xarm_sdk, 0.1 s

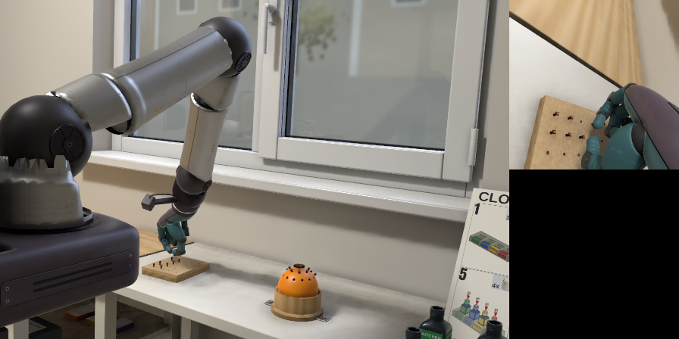R 588 251 39, 17 -6 -98, 31 95 0, 2, tips 17 34 106, 18 60 108, 6 43 74, -10 40 66, -22 39 59. Base. Camera -366 -612 410, 82 56 -12, 56 -82 5
arm.set_servo_cartesian([588.3, 251.0, 38.7, -179.7, 10.2, 161.7])
arm.set_gripper_position(20)
arm.move_thumb(17.3, 34.3, 106.0)
arm.move_index(18.1, 60.1, 107.7)
arm.move_middle(6.2, 43.0, 74.0)
arm.move_ring(-9.9, 39.9, 65.7)
arm.move_little(-21.6, 39.3, 59.4)
base.move(0.0, 0.0, 0.0)

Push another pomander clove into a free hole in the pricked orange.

arm.set_servo_cartesian([588.6, 250.9, 25.7, -179.7, 10.2, 161.7])
arm.set_gripper_position(16)
arm.move_thumb(17.3, 34.9, 106.0)
arm.move_index(18.1, 59.9, 107.6)
arm.move_middle(6.1, 43.2, 74.2)
arm.move_ring(-9.9, 39.9, 65.8)
arm.move_little(-21.2, 39.5, 59.0)
base.move(0.0, 0.1, 0.0)
